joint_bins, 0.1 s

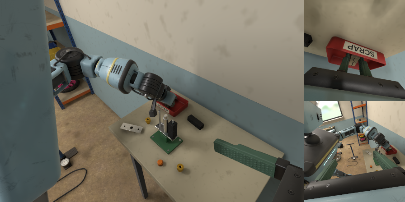R joints 88 33 -10 114 -55 89 -19, 389 -139 325, -20 94 -29, 98 21 0, 110. L joints 125 42 -103 98 -123 73 -96, 645 259 21, 53 19 -83, -34 94 0, 27. Torso joints 364. Base. Camera 303 -190 541, 37 65 -67, 84 -54 -7

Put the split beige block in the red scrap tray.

128 128 128 128 128 128 128 255 128 128 128 128 128 128 128 78 128 128 128 128
